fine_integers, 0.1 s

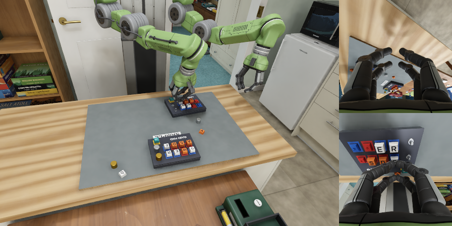R 428 100 68, -29 -6 -96, 12 -99 2, 0, tips 18 -8 146, 18 8 147, -18 6 145, -18 -4 145. L 468 388 111, 13 -20 -97, 84 54 0, 14, tips 18 15 147, 18 -15 147, -18 -15 147, -18 15 147. Base. Camera 1118 -107 546, -76 18 -63, 20 98 4
42815,9984,6796,30633,1838,-4575,0,1810,-798,14638,1842,794,14695,-1842,589,14512,-1842,-398,14522,46831,38759,11121,14070,25644,-1733,1435,1804,1500,14654,1842,-1535,14675,-1842,-1487,14679,-1842,1500,14660,0,0,0

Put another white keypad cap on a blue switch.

42261,9578,5114,30551,1825,-4771,0,1890,1384,13359,1842,-2371,12696,-1842,-2135,12825,-1842,2334,12742,46864,38768,11114,14071,25650,-1734,1452,1803,1572,14627,1842,-1556,14678,-1842,-1483,14710,-1842,1508,14712,5,8,2
